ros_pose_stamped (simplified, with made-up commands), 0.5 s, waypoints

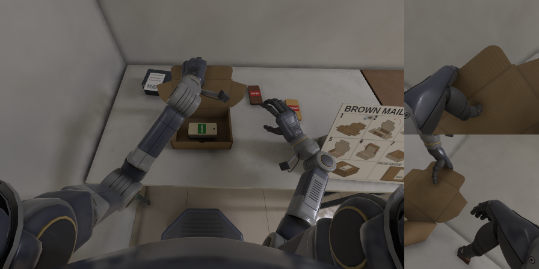R 491 -237 137, 73 41 -54, 47 27 84, 83, tips 15 -2 124, 21 96 126, 4 96 125, -12 97 122, -28 97 106. L 600 7 224, 55 -7 -84, -83 12 -55, 48, tips 15 -14 124, 21 -78 126, 4 -77 125, -13 -78 122, -27 -80 109. Base. Head 0 60. Camera 98 0 682, 50 0 -87, 1 -100 0
right_pose: {position: {x: 0.4909, y: -0.2368, z: 0.1373}, orientation: {x: 0.443, y: 0.758, z: 0.413, w: 0.241}}
right_gripper: {position: 0.0830}
right_thumb: {thumb_x: 0.0153, thumb_y: -0.0021, thumb_z: 0.1243}
right_index: {index_x: 0.0208, index_y: 0.0956, index_z: 0.1257}
right_middle: {middle_x: 0.0040, middle_y: 0.0961, middle_z: 0.1252}
right_ring: {ring_x: -0.0123, ring_y: 0.0966, ring_z: 0.1217}
right_little: {little_x: -0.0279, little_y: 0.0970, little_z: 0.1062}
left_pose: {position: {x: 0.6003, y: 0.0073, z: 0.2237}, orientation: {x: -0.630, y: 0.722, z: -0.213, w: 0.192}}
left_gripper: {position: 0.0482}
left_thumb: {thumb_x: 0.0150, thumb_y: -0.0144, thumb_z: 0.1241}
left_index: {index_x: 0.0209, index_y: -0.0779, index_z: 0.1259}
left_middle: {middle_x: 0.0039, middle_y: -0.0774, middle_z: 0.1250}
left_ring: {ring_x: -0.0128, ring_y: -0.0779, ring_z: 0.1220}
left_little: {little_x: -0.0273, little_y: -0.0798, little_z: 0.1091}
base: {forward: 0.0000, left: 0.0000, turn_left: 0.000}
head: {pan: 0.008, tilt: 1.051}

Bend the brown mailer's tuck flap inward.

right_pose: {position: {x: 0.4913, y: -0.2368, z: 0.1372}, orientation: {x: 0.443, y: 0.758, z: 0.412, w: 0.241}}
right_gripper: {position: 0.0831}
right_thumb: {thumb_x: 0.0155, thumb_y: -0.0024, thumb_z: 0.1243}
right_index: {index_x: 0.0208, index_y: 0.0957, index_z: 0.1257}
right_middle: {middle_x: 0.0040, middle_y: 0.0963, middle_z: 0.1252}
right_ring: {ring_x: -0.0124, ring_y: 0.0965, ring_z: 0.1217}
right_little: {little_x: -0.0279, little_y: 0.0969, little_z: 0.1063}
left_pose: {position: {x: 0.5931, y: 0.0055, z: 0.2216}, orientation: {x: -0.614, y: 0.700, z: -0.274, w: 0.241}}
left_gripper: {position: 0.0327}
left_thumb: {thumb_x: 0.0154, thumb_y: -0.0211, thumb_z: 0.1241}
left_index: {index_x: 0.0209, index_y: -0.0737, index_z: 0.1249}
left_middle: {middle_x: 0.0039, middle_y: -0.0764, middle_z: 0.1250}
left_ring: {ring_x: -0.0128, ring_y: -0.0719, ring_z: 0.1220}
left_little: {little_x: -0.0271, little_y: -0.0790, little_z: 0.1091}
head: {pan: 0.010, tilt: 1.050}
